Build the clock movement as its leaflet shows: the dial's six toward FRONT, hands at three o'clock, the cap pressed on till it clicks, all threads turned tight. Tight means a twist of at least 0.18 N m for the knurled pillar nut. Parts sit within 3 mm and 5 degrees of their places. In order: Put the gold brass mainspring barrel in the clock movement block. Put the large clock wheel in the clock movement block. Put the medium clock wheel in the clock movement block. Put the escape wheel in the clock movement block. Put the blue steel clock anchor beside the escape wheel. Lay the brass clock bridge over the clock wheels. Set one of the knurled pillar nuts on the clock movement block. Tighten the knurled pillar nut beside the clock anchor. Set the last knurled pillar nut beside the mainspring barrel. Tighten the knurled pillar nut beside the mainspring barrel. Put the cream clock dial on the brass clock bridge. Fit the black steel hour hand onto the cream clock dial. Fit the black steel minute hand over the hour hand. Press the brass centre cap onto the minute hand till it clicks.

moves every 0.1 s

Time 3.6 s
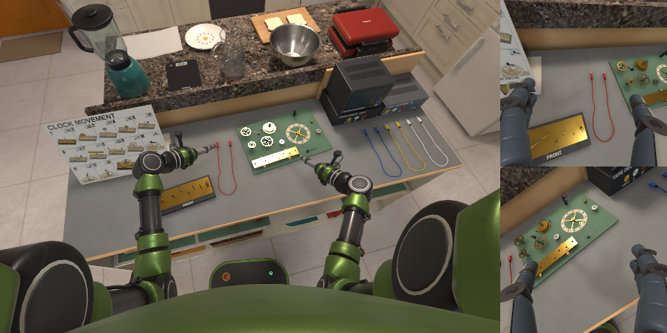C563 R564705359501570572596521479126t500425646i512574647m488574647e545649239 L442688365503571570600495501126t500575645i512426647m488426647e440650241

R500499499 L500499499t500499500i500501500m500501500
R504495500 L500499505499498500500t500491500i500509500m500509500
R511488501499502499500 L499498513497495501500t500488500i500512500m500512500
R521479503497504499500 L498498525495491501500t500489500i500511500m500511500
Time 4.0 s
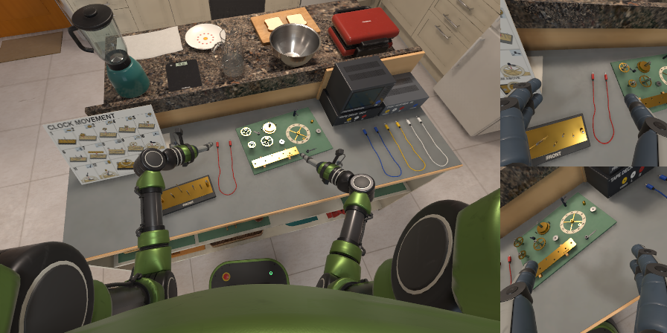C563 R567703359502570571595520478126t500425646i512574647m488574647e545649240 L442688368500573568600496505113t500566646i512436647m488436647e439650244

R530470505496505498500 L498498535493487501500t500489500i500511500m500511500
R539462506495506498500 L498497546492483502500t500489500i500511500m500511500
R546455508494507497500 L497496555491480503500t500489500i500511500m500511500
R550451508493508497500 L497495560491479503500t500489500i500511500m500511500
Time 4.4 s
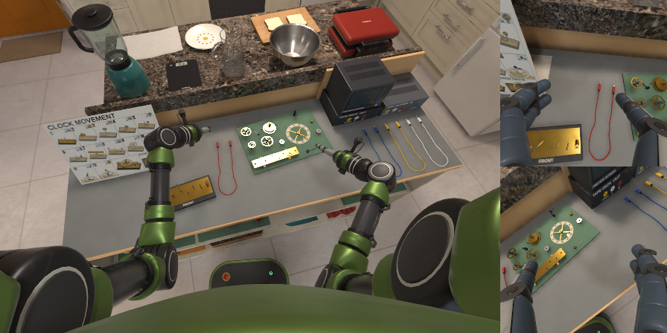C563 R581689362509575566594516470126t500425646i512574647m488574647e547650245 L440687385484579559597500526088t500553646i512448647m488448647e438649259

R552449508493508496500 L497494561491478503500t500489500i500511500m500511500
R553448508493508496500 L498495556493479503500t500496500i500503500m500503500
R553448508493508497500 L498495549494482503500t500485498i500511499m500511499
R552448508493508497500 L498496538496486503500t500498500i500502500m500502500
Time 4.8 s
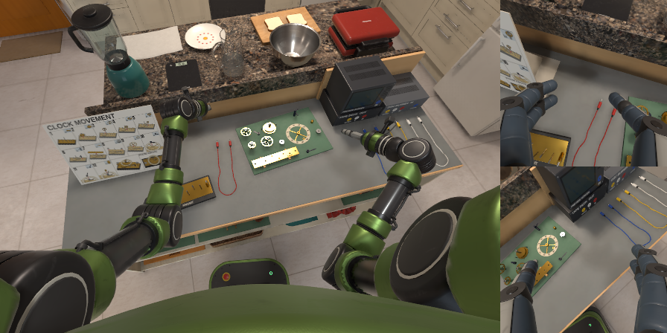C563 R600672364518580558591509460126t500425646i512574647m488574647e554650255 L439686404469583545587507548067t500541645i512458647m488458647e440641282

R551449508493508497500 L498496528497489502500t500486498i500512499m500512499
R547452507494508496500 L499498517498493501500t500504500i500499500m500499500
R541458506494507497500
R532466504495506498500
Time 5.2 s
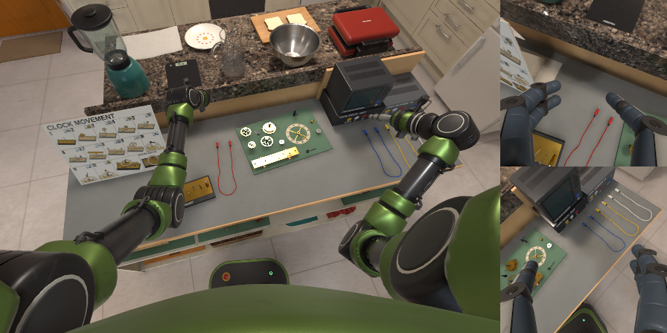C563 R616656367525583550587503451126t500425646i512574647m488574647e566646268 L439686410464584540583509555065t500542645i512460646m488460646e441636291

R524474503496504498500
R514483501
R507491500
R501496499500501500500
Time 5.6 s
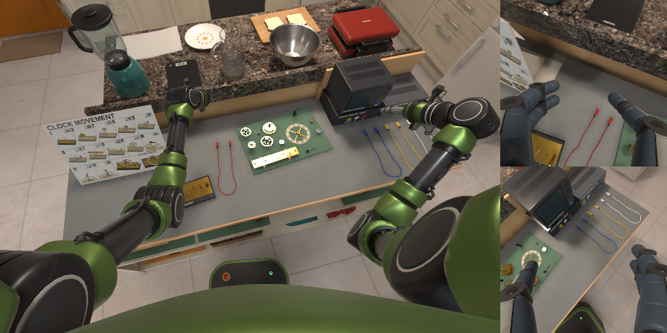C563 R622650368528584547586500449126t500425646i512574647m488574647e571644274 L439686411464584540583509555068t500543645i512459646m488459646e441636291

hold
hold
R499499499
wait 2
R498498498 L498498498
hold
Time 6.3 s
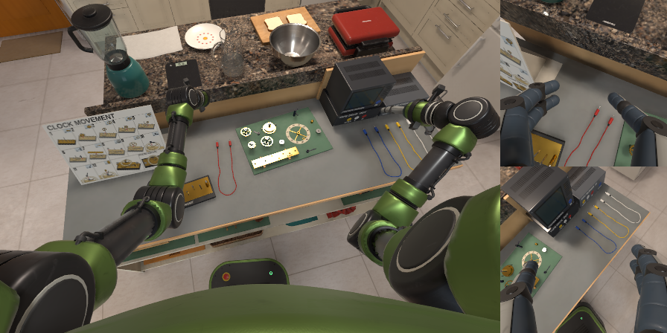C563 R622650368528584547586500448126t500425646i512574647m488574647e571644274 L439686410464584541583509555068t500543645i512459646m488459646e441636291

hold
R499499498
hold
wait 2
B501496501
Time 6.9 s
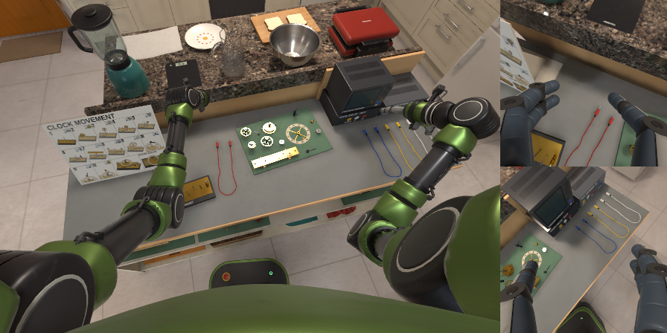C563 R622650367528584547586500448126t500425646i512574647m488574647e571644274 L438686410464584541583509555068t500543645i512459646m488459646e441636291

B501489502
B502481504
B504475506
B505468507
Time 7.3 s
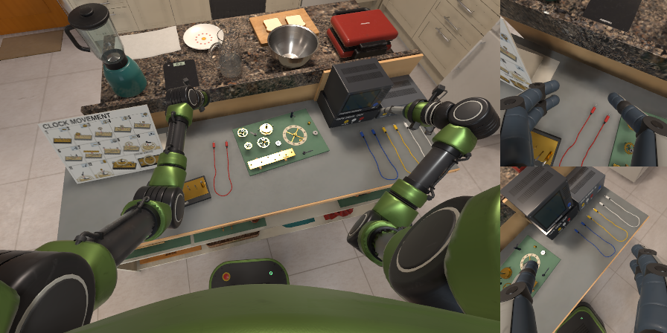C563 R622650368528584547586500448126t500425646i512574647m488574647e571644274 L439686411464584541583509555068t500543645i512459646m488459646e441636292

B505462508
B506456509
B507452510
B508448511
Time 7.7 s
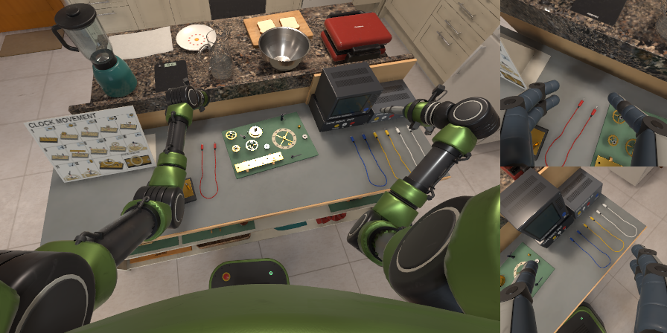C563 R622650368528584547586500448126t500425646i512574647m488574647e569644274 L439686411464584541583509555068t500543645i512459646m488459646e439636291

B508444512
B509441512
B509439513
B509438513
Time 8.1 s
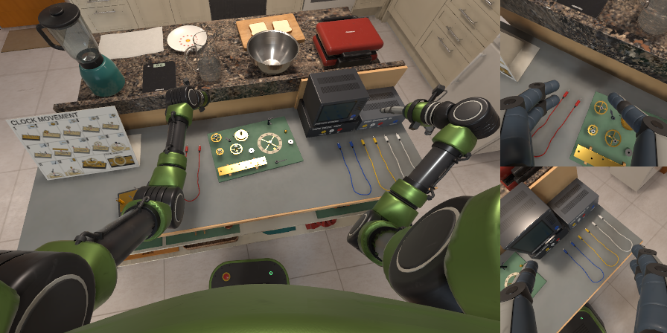C563 R622650368528584547586500448126t500425646i512574647m488574647e568644273 L439686410464584541583509555068t500543645i512459646m488459646e438636291

B509438513
B509439513
B509441513
B508443512
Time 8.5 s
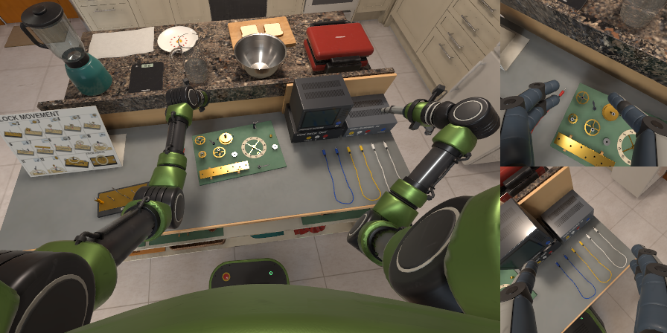C563 R621650368528584547586501448126t500425646i512574647m488574647e568644273 L438685410464584541583509555068t500543645i512459646m488459646e437636291

B508446511
B507450511
B506455510
B506460509
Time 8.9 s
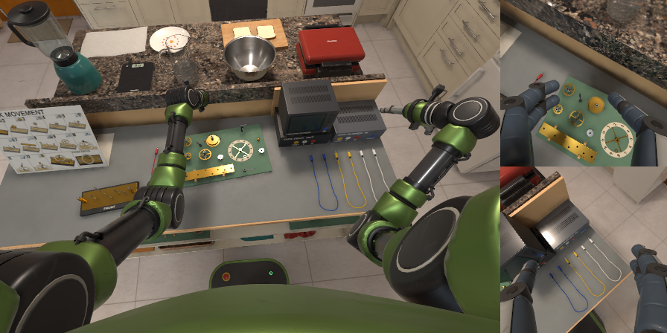C563 R621650367528584547586501448126t500425646i512574647m488574647e568644273 L438686410464584540583509555068t500543645i512459646m488459646e438636291

B505466507
B504472506
B503479504
B502486503
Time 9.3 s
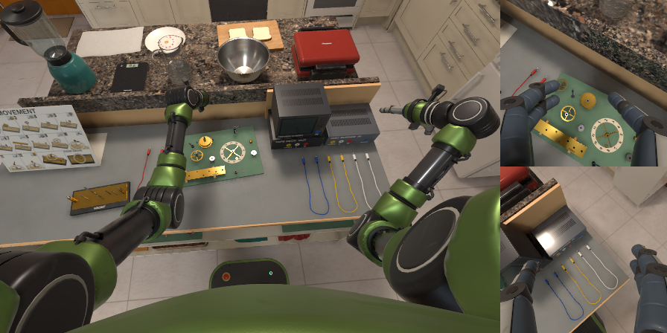C563 R621650367528584547586501448126t500425646i512574647m488574647e569644274 L437686410464584540583509555068t500543645i512459646m488459646e439636291

hold
hold
hold
hold
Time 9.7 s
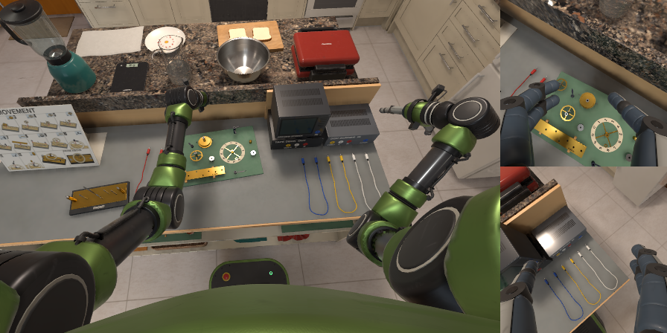C563 R621650367528584547586500448126t500425646i512574647m488574647e571644274 L438686410464584541583509555068t500543645i512459646m488459646e441636291

hold
hold
R501500499 L501495499500504500500
L499492498500510500500
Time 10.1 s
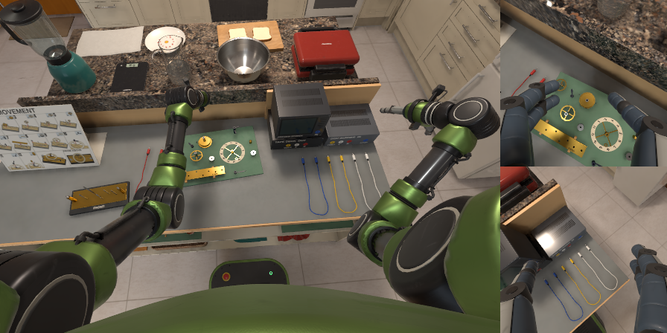C563 R621650367528584547586501448126t500425646i512574647m488574647e571644274 L438685410465584541584509553068t500543645i512459646m488459646e440636291

L498492498499516499500
L498494498499521499500
L500497498499526499500
L501498499499530499500
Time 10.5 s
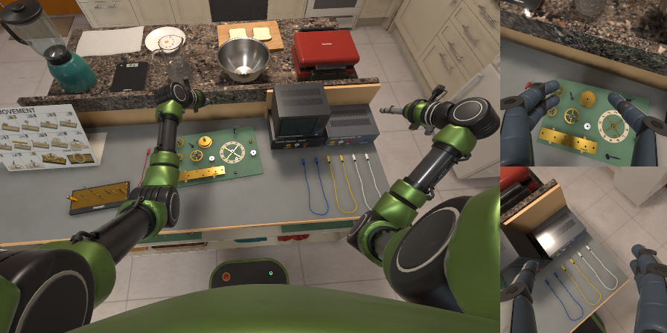C563 R622650367528584547586500448126t500425646i512574647m488574647e571644274 L439683410477585548595509528068t500543645i512458646m488459646e438636292

L502500499499533499500
L502500500499533500500
L501501499500533500500
L501500499500532499500
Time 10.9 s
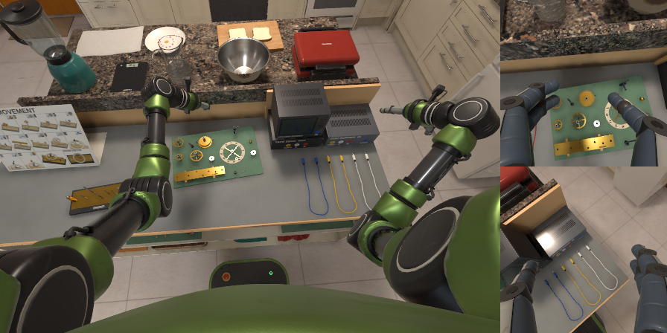C563 R621650367528584547586500448126t500425646i512574647m488574647e571644274 L440684411495585552599510493068t500543645i512458646m488458646e434632296

L500502499500529499500
L500504499500525500500
L500506499501519500500
L500507499501514500500
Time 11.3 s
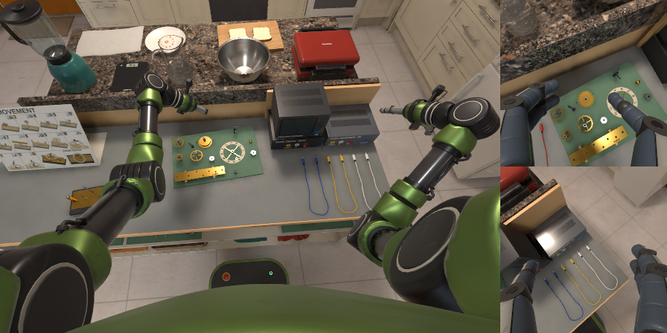C563 R622650367528584547586500448126t500425646i512574647m488574647e571644274 L441686411514585552591510460068t500543645i512458646m488458646e430626303

hold
L499502498
L499500498500501500500
hold
hold
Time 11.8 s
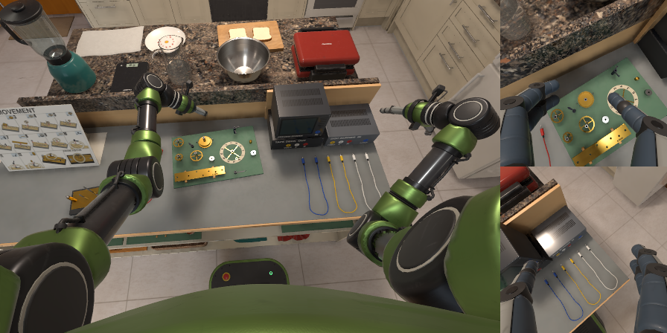C563 R622650367528584547586500448126t500425646i512574647m488574647e571644274 L441687411516584551589510456068t500543645i512458646m488458646e429625305

hold
R499502499 L500502499
R499507499e500507501 L500506499e500505503
R499513499e501514502 L500513498e500512503
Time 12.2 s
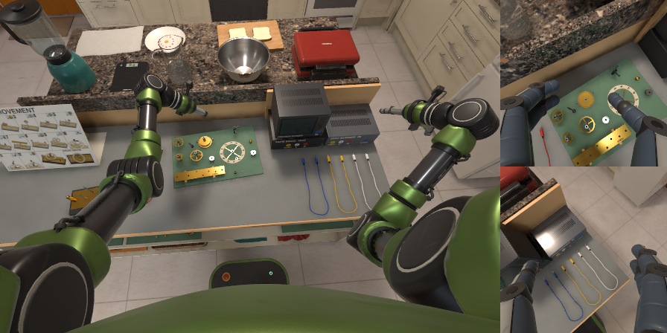C563 R621651367528584547586500448126t500425646i512574647m488574647e571643274 L441687411516584551589510456068t500543645i512458646m488458646e429624305

R499519499e501521502 L499519498e500519502
R500524499e500523501 L499525498e499521503
R500528499e499525500 L499528499e499521504
R500529498e499525499 L500528499e499521504
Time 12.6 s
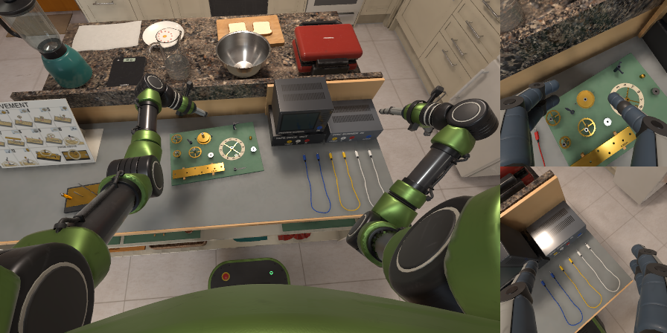C563 R622652367528584547586500448126t500425646i512574647m488574647e571643274 L441688411516585551589510456068t500543645i512458646m488458646e429623305

R499526498e499525500 L500526499e500521503
R499523498e500524501 L500523498e500522503
R499522499e500524502 L499523498e500522503
R499522499e501524502 L499522498e500522502
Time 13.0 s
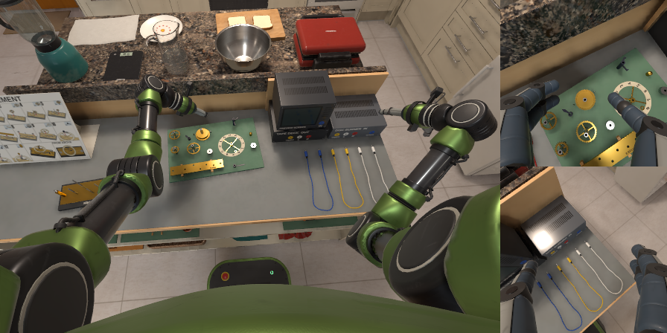C563 R621652367528584547586500448126t500425646i512574647m488574647e571643274 L441689411516585551589510456068t500543645i512458646m488458646e429623306

R499524499e500524501 L499524498e499522503
R499523499e501524501 L500523499e500522503
R499524499e500524501 L500524499e500522503
R500523499e501524502 L500522499e500522503
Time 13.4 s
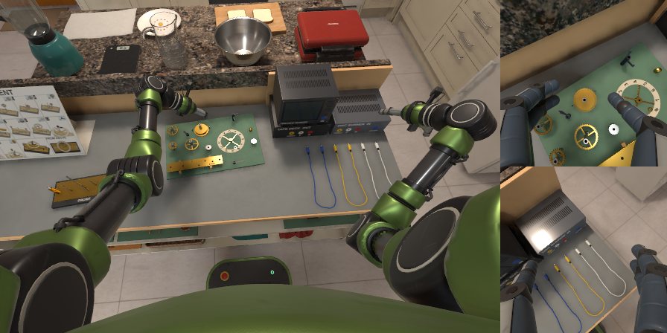C563 R621652367528584547586500448126t500425646i512574647m488574647e571644274 L441689411516585551589510456068t500543645i512458646m488458646e429624306

R500523499e501524501 L499523498e500522502
R500522498e501524502 L499522498e500522502
R499522498e501524501 L499523498e500522502
R499522499e501524501 L500523499e500522503
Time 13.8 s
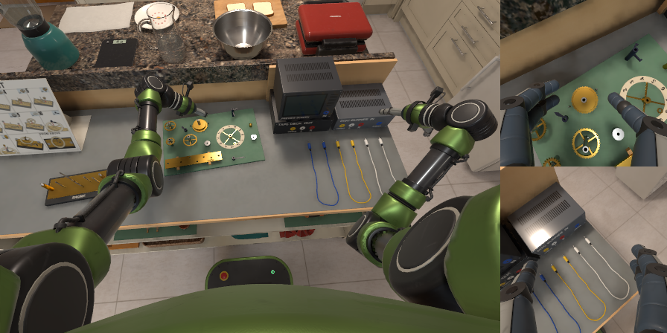C563 R622652367528584547586500448126t500425646i512574647m488574647e571643274 L441689411516585551589510456068t500543645i512458646m488458646e429623306

R499523499e500524501 L500523499e500522503
R499523499e500524501 L500523499e500522503
R500523499e500524501 L500523499e500522502
R500524499e500524501 L499523498e500522502
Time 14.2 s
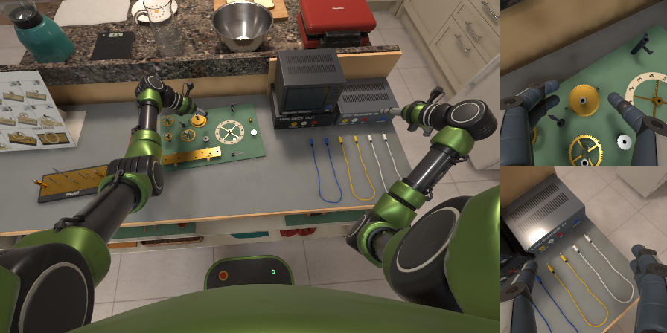C563 R621652367528584547586500448126t500425646i512574647m488574647e571644274 L441689411516585551589510456068t500543645i512458646m488458646e429624306

R500522499e501523502 L499521498e500522502
R499517499e502523503 L499517498e500523501
R499511499e502517503 L500511499e500517502
Re502509503 Le500509502
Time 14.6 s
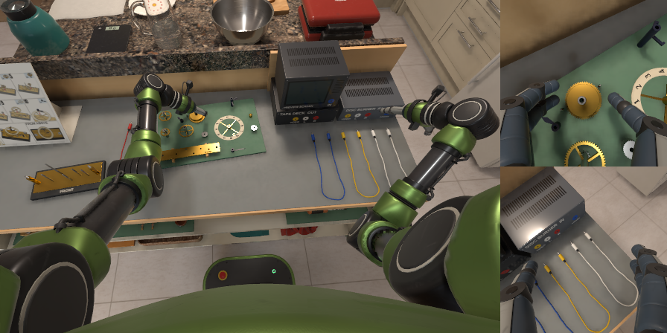C563 R621650367528584547586500448126t500425646i512574647m488574647e571644274 L441687411516585551589510456068t500543645i512458646m488458646e429624305

hold
hold
L498504498
L497509497499500499500
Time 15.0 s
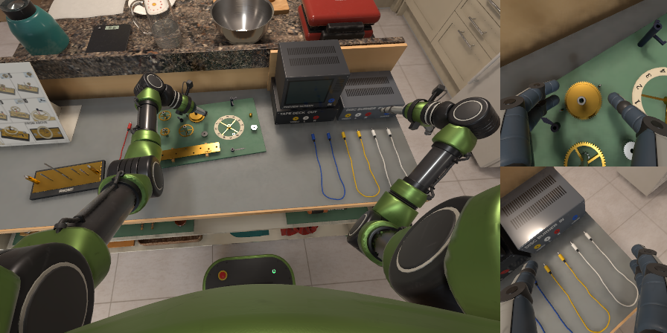C563 R621650368528584547586500448126t500425646i512574647m488574647e571644274 L441687411516585551589510456068t500543645i512458646m488458646e429624305

L497513498
L499514498
L500513498
L500510498
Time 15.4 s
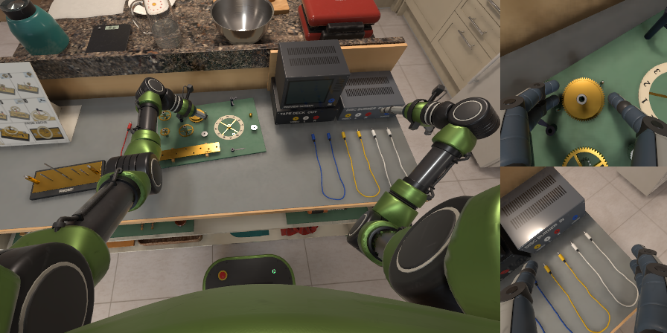C563 R621650368528584547586500448126t500425646i512574647m488574647e571644274 L440693410517585550589508456068t500543645i512458646m488458646e429623307

hold
hold
hold
Lt500491500m500509500
Lt500489500m500512501
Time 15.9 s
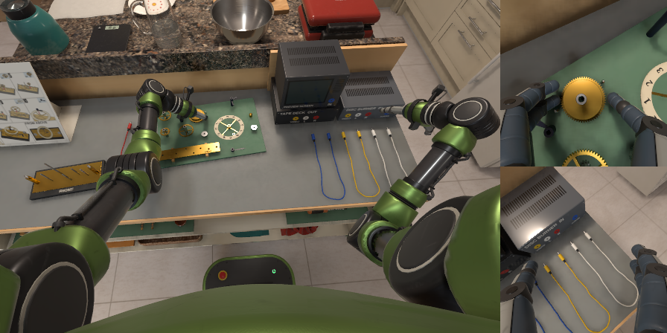C563 R621650368528584547586500448126t500425646i512574647m488574647e571644274 L440693410517585550589509456063t500540645i512458646m488462647e429623307

hold
Lm500511501
Lt500496500m500512500
Lt500494500m500513499
L500500499t500491500m500512499
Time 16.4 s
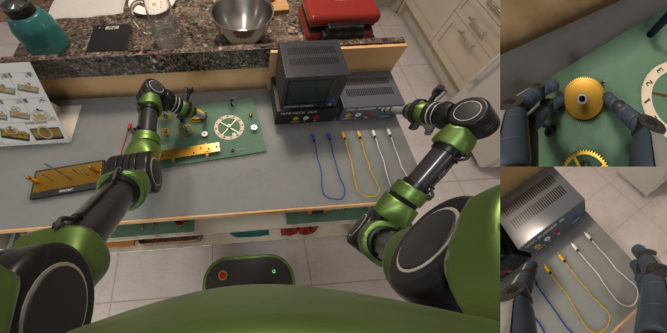C563 R621650368528584547586500448126t500425646i512574647m488574647e571644274 L440693410517585550589509456055t500535646i512458646m488468649e429623307

Lt500489500
Lt500487499
Lt500486498
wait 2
L499499499
L499497499
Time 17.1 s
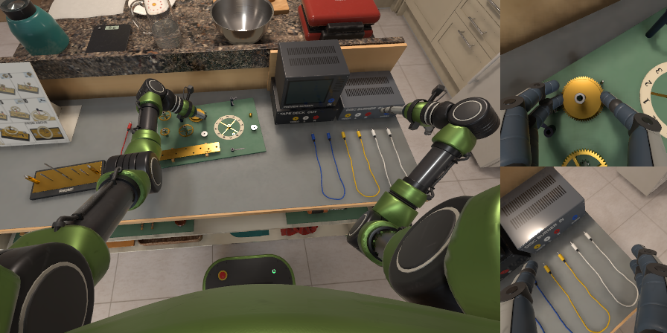C563 R621650368528584547586500448126t500425646i512574647m488574647e571644274 L441693410517585550589509456053t500532647i512458646m488466649e429623307

L499494499
L499491499
L499487499
L499485499
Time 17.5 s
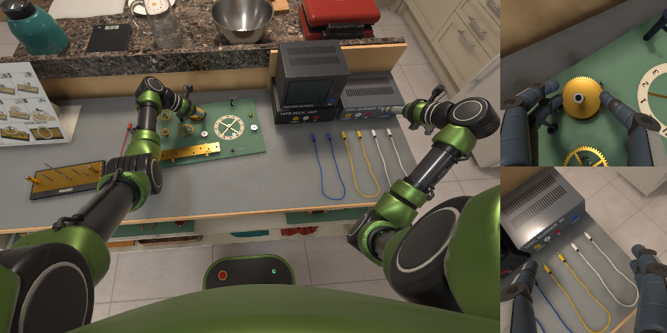C563 R622650367528584547586500448126t500425646i512574647m488574647e571644274 L440690410517585550589509456053t500531647i512458646m488465650e429623306

L500486499
L500488498
L500491498
L499492499
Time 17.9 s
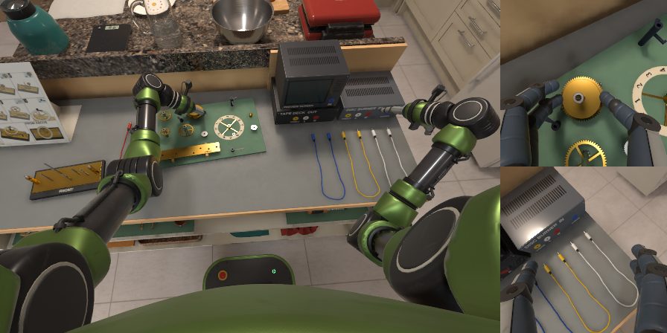C563 R621650367528584547586500448126t500425646i512574647m488574647e571644274 L440687410517585550589509456053t500531647i512458646m488465650e429624305

hold
hold
hold
hold
L505493494501500501500
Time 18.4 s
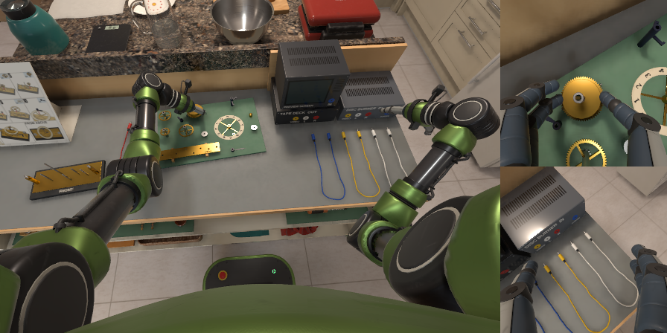C563 R621650367528584547586500448126t500425646i512574647m488574647e571644274 L440686410517585550589509456053t500531647i512458646m488465650e429624305

L510487488501501502500
L519483480500502503500
L527481473500503503500
L536481465500503503500
